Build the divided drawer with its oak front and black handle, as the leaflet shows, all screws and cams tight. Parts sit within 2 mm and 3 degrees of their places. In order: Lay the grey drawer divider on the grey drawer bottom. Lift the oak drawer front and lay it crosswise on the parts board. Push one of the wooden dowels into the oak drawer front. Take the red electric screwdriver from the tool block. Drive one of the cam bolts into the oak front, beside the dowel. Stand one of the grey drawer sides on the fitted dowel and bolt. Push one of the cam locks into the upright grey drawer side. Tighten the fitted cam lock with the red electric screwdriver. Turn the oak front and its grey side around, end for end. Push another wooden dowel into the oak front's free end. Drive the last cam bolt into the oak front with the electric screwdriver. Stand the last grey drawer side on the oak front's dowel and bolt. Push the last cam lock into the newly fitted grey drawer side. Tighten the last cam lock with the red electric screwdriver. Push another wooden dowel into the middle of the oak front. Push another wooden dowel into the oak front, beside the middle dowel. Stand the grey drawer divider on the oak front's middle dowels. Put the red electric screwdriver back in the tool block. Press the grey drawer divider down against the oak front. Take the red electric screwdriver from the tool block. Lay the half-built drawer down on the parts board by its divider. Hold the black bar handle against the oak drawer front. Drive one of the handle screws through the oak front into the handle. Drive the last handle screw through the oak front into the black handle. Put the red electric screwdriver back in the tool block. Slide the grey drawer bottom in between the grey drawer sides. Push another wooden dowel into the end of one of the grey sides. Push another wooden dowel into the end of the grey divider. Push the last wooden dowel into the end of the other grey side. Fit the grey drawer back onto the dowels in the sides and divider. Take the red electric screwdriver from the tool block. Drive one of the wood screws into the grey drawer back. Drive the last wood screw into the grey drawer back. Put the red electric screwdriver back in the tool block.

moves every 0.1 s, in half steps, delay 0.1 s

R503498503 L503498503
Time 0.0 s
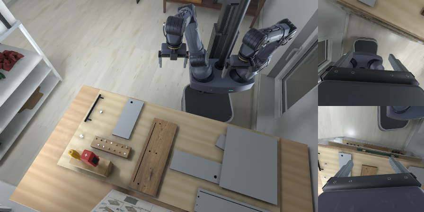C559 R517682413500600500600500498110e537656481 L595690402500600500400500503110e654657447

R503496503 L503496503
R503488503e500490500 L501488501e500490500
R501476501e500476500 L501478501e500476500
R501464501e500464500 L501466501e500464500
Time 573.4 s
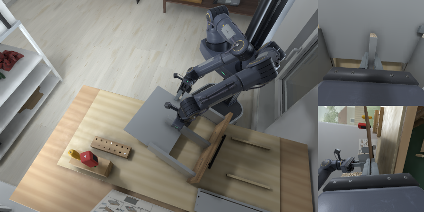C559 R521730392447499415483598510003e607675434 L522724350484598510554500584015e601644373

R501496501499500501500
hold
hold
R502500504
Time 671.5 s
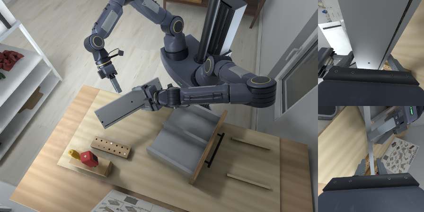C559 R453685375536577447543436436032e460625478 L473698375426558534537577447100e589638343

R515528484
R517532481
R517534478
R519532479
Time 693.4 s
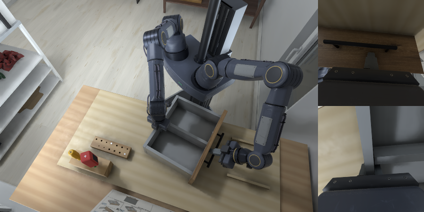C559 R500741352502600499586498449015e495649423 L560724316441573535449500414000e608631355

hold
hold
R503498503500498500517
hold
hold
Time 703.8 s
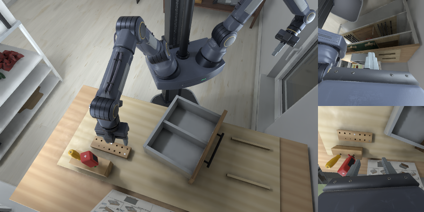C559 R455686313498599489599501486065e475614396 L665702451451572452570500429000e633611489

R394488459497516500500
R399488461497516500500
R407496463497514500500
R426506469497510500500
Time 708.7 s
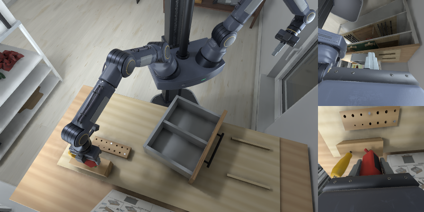C559 R425712301495599487595500470055e463637377 L665702451451572452570500429000e633611489

hold
hold
hold
hold
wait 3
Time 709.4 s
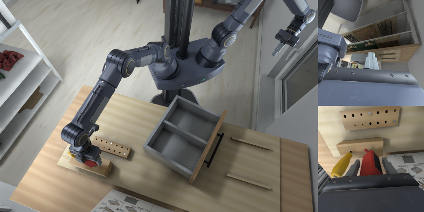C559 R425712301495599487595500470068e463638377 L665702451451572452570500429000e633611489

R500498503500498500500
R500498503500492500500
R501498501500484500500
R501498501499478499500
R501500501499472499500
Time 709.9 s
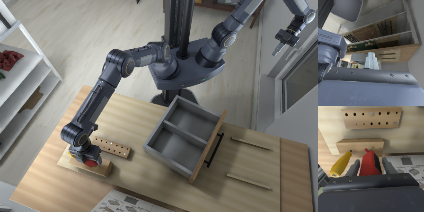C559 R425712301496599486597500478068e463638377 L665702451451572452570500429000e633611489

R499500501500466500500
R499498501500464500500
R501498501500464500500
R501498501500466500500
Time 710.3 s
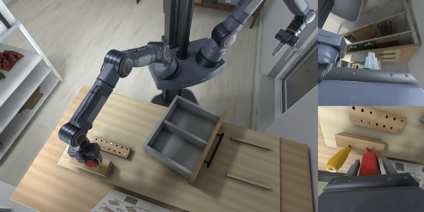C559 R425712301500599486600500501068e460639378 L665702451451572452570500429000e633611489

R500498503500466500500
R500498503500468500500
R501498501500472500500
R501498501500482500500
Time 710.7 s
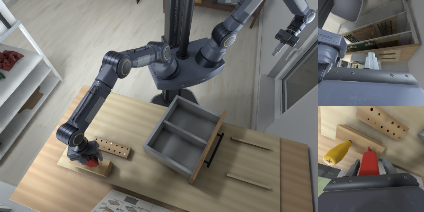C559 R426712301504599486597500525068e459640378 L665702451451572452570500429000e633611489

R500500503500490500500
hold
hold
hold
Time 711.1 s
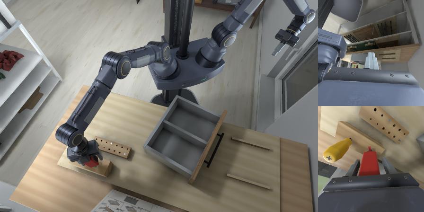C559 R426712301505599487595500532068e458641378 L665702451451572452570500429000e633611489

R500498500503498500500
R499498499
R499500499503498500500
hold
hold
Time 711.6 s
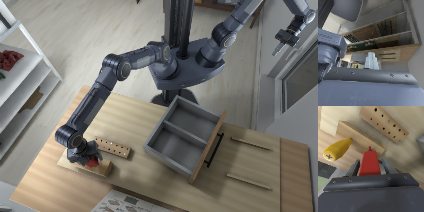C559 R426712301505599489594499533068e458643377 L665702451451572452570500429000e633611489

R500498503500502500460
R500498503500500500460
R501498501500500500460
hold
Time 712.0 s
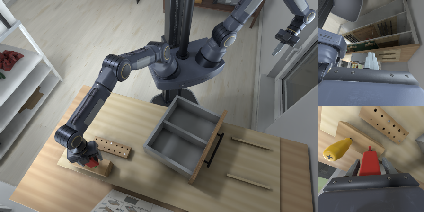C559 R426712301505599489595499533068e458643376 L665702451451572452570500429000e633611489

hold
R499498501500500500460
R500498503500500500460
R502498504500500500490
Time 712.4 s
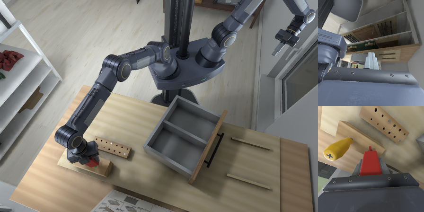C559 R426712301504599489595499532042e458643376 L665702451451572452570500429000e633611489

R500498503500500500490
R500498503501500499490
hold
hold
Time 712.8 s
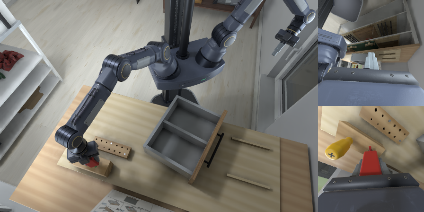C559 R426712301504599489595499533042e458643376 L665702451451572452570500429000e633611489

hold
hold
R500490503
R500478503
R502456504
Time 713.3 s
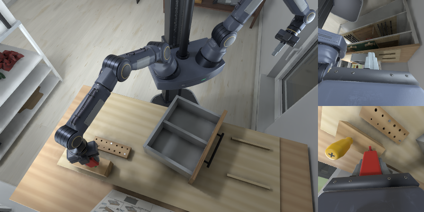C559 R426712300505599489595499533042e458643376 L665702451451572452570500429000e633611489

R502438504
R502426504
R505426507
R519438514500498500500
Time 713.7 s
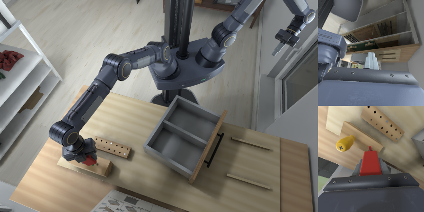C559 R426702300505599489595499533042e459642377 L665702451451572452570500429000e633611489

R538454523500494500500
R561470533497490500500
R579484544497488500500
R591494551499488499500
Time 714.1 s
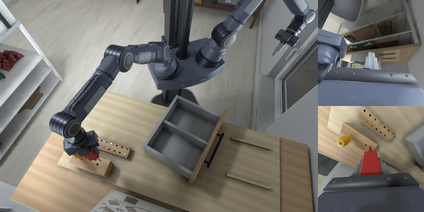C559 R433692304505599489593499536042e462632382 L665702451451573452570500429000e633611489

R592500553499486499500
R582508546500488500500
R566518537500490500500
R537528522
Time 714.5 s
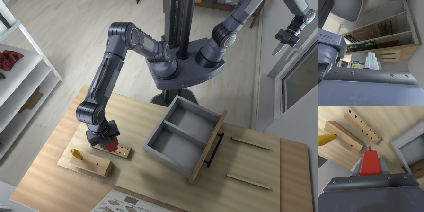C559 R451693314506599488590500544042e468618394 L665702451451572452570500429000e633611489

R515534510
R502524504
hold
hold
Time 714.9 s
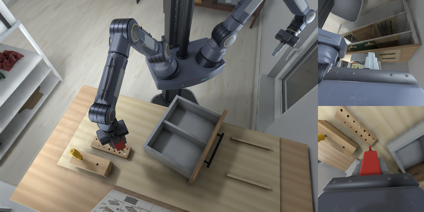C559 R457700316506599488589500546042e469617396 L665702451451572452570500429000e633611489

hold
hold
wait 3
R499506501
R497514500
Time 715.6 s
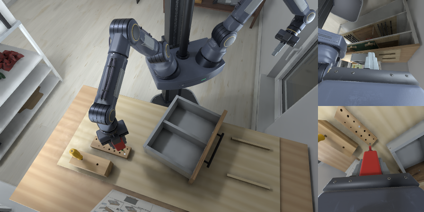C559 R457699316506599488589500546042e469617396 L665702451451572452570500429000e633611489

R494520500
R496516502
R499514501
R499508501
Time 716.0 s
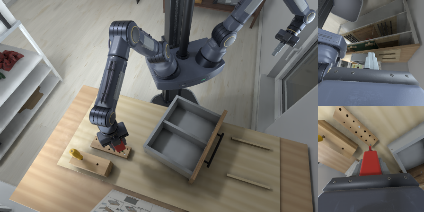C559 R456704316506599488589500546042e468618394 L665702451451572452570500429000e633611489

R499508501
R499510501
hold
hold
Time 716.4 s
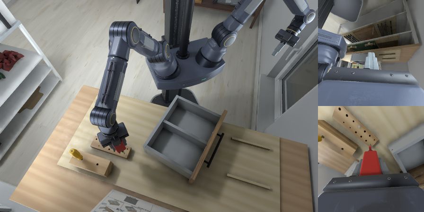C559 R456704316506599488589500546042e468618394 L665702451451572452570500429000e633611489

R499498501
R499488501
R499472501
R499458501
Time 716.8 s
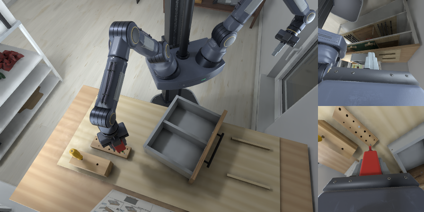C559 R456704316506599488589500546042e468618394 L665702451451572452570500429000e633611489

R500452503
R500456503
R500470503
R500486503
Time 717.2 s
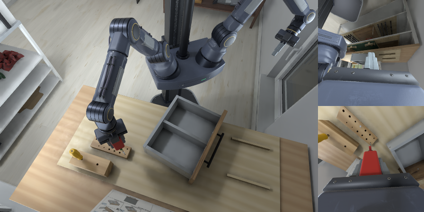C559 R456695316506599488589500546042e469616396 L665702451451572452570500429000e633611489

hold
hold
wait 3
R499476501 L491492492
R499460501 L479484479
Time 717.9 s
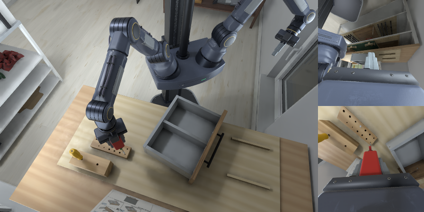C559 R456694316506599488589500546042e469616397 L665702451451572452570500429000e633611489

R499468501 L461472460
L446460444
R499496501 L438452431
L435452429
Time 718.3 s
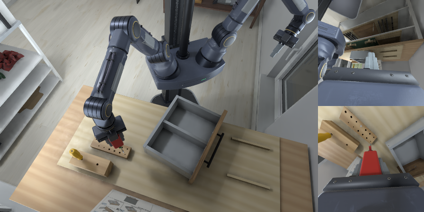C559 R456690316506599488589500546042e469615397 L656695441451573452570500429000e626606485

L435452429
L436450430
L436450430
L440454436
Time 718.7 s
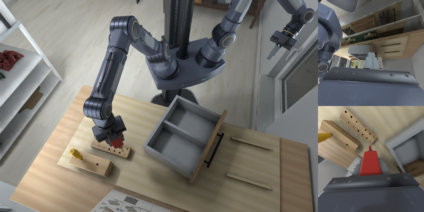C559 R456689316506599488589500546042e469615397 L642685426451573452570500429000e612601481

L455466452e458492490
L473478470
L489490488
L497496497
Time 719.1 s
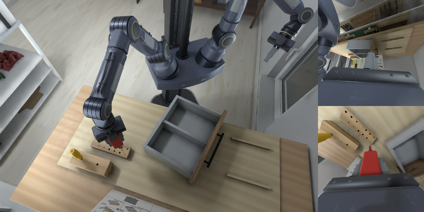C559 R456690316506599488589500546042e469615397 L633679417451573452570500429000e602599479

hold
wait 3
L503500505
L505500507
hold
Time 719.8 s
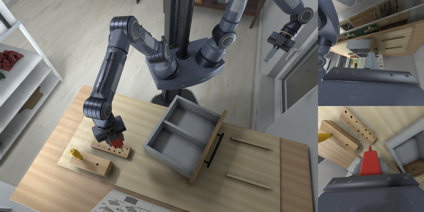C559 R456690316506599488589500546042e469615397 L633679417451572452570500429000e602599479

hold
L500500503
hold
B501501497
B503505488
B506510475
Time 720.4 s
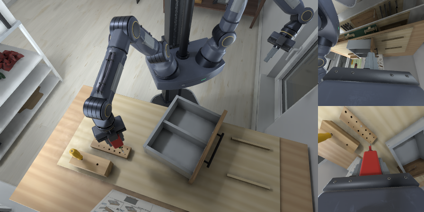C559 R456690316506599488589500546042e469615398 L633679417451572452570500429000e602599479

B510515461
B513520449
B516524439
B518527431
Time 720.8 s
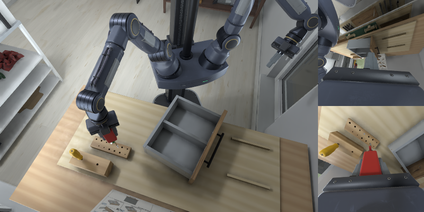C559 R447690323505599488593500537042e469615403 L634679406446573457563500422000e610599471

B519528425
B521530421
B521530420
B520529424
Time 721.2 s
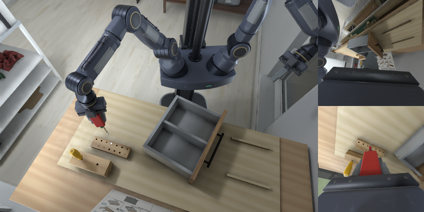C559 R431690343502599487599500516042e469615416 L632679384438573469545500410000e622599452

B519528428
B517525435
B515522442
B511517455
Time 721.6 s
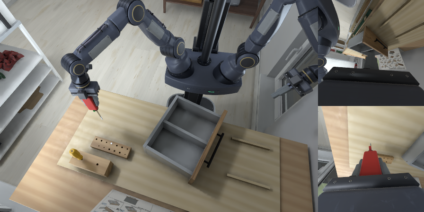C559 R420689364499599487600500495042e473615428 L625679362433572483525500403000e629599431

B508513466
B505508480
hold
hold
